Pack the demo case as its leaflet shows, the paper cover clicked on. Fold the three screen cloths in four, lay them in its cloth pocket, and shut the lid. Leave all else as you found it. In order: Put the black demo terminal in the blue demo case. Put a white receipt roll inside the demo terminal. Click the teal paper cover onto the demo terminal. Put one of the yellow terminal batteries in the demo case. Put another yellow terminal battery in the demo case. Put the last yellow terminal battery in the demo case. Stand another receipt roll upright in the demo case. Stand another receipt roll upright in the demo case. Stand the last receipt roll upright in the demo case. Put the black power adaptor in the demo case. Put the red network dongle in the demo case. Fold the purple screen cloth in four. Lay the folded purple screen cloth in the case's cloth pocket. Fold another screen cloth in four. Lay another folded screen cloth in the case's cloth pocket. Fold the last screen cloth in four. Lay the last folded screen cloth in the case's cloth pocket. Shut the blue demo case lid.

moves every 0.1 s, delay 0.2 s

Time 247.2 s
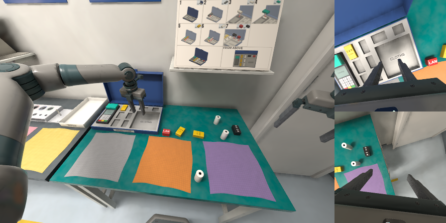C540 R629584326509599514586500448128e666542248 L460613386504600509593499464056e386534334 E506540

L549502473502508498500
L549503476501506499500e530498515
L550505478501505499500e537499517
L550505481501505499500e538499516
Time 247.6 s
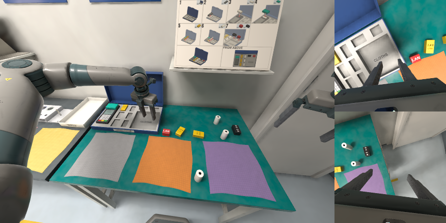C540 R629584326509599514586500448128e666542248 L478614377507599512589499455056e395534339 E506540

L551507483501505499500e541502516
L551507485502505499500e544503515
L552508486502504499500e545505514
L552508487502504499500e545505512
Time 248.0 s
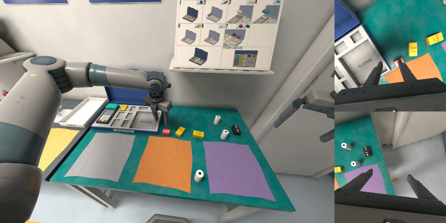C540 R629584326509599514586500448128e665542248 L497616370508599513586500449056e410533345 E506540

L552508487502505499500
L549508487501505499500
L533505491501503499500
L515502495
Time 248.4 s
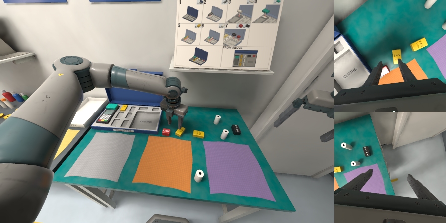C540 R628584326509599514586500448128e665542248 L516619366509599514583500445056e427535349 E506540

hold
hold
hold
L500506500
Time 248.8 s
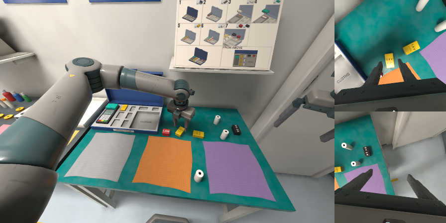C540 R628584326509599514586500448128e665542248 L520620365510598515583500444056e430536349 E506540

L500514502
L500520502
L499519502500500499500
L499515501
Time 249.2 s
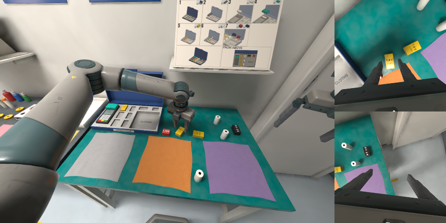C540 R628584326509599514586500448128e665542248 L520624365510598515583500444056e431539350 E506540

L499510500
L499507500
L499506499
hold
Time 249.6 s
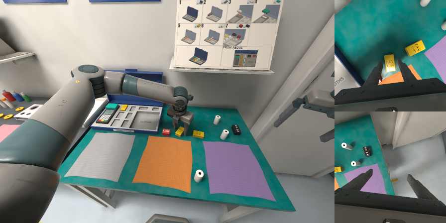C540 R628584326509599514586500448128e665542248 L520629366510598514583500444056e431542350 E506540

L499501499
hold
L499499499500500500460
L499499499500500500460
L499499499500500500460
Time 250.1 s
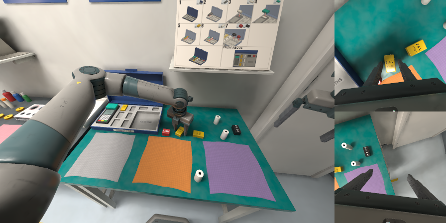C540 R628584326509599514586500448128e665542248 L520630366510598515583500444056e431543350 E506540

L500499499500500500490
L499499499500500500490
L499499499500500500490e502497500
hold
hold
